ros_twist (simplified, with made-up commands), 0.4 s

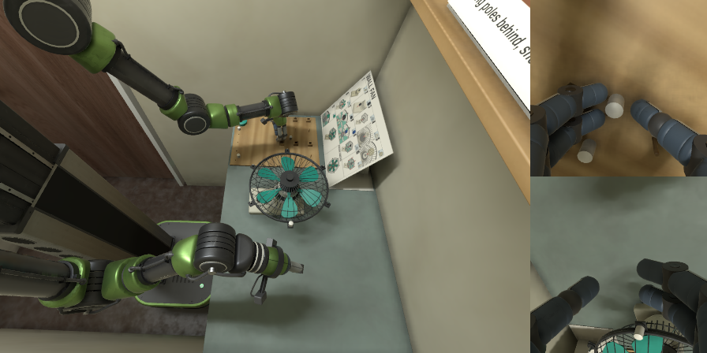R 544 -158 236, 34 7 -94, -93 18 -32, 30, tips 0 -24 146, 12 23 147, -12 23 147. L 542 459 27, 3 -9 -100, -38 92 -10, 18, tips 0 18 146, 12 -17 147, -12 -18 147. Base. Camera 498 -269 877, -1 51 -86, 100 3 0

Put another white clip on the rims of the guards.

right_twist: {linear: {x: 0.000, y: 0.000, z: 0.000}, angular: {x: 0.00, y: 0.00, z: 0.00}}
right_gripper: {position: 0.030}
right_thumb: {thumb_x: 0.000, thumb_y: 0.000, thumb_z: 0.000}
right_index: {index_x: 0.000, index_y: 0.000, index_z: 0.000}
right_middle: {middle_x: 0.000, middle_y: 0.000, middle_z: 0.000}
left_twist: {linear: {x: 0.000, y: 0.000, z: 0.000}, angular: {x: 0.00, y: 0.00, z: 0.00}}
left_gripper: {position: 0.003}
left_thumb: {thumb_x: 0.000, thumb_y: -0.022, thumb_z: -0.001}
left_index: {index_x: 0.000, index_y: 0.021, index_z: -0.001}
left_middle: {middle_x: 0.000, middle_y: 0.021, middle_z: -0.001}
cmd_vel: {linear: {x: 0.000, y: 0.000}, angular: {z: 0.000}}
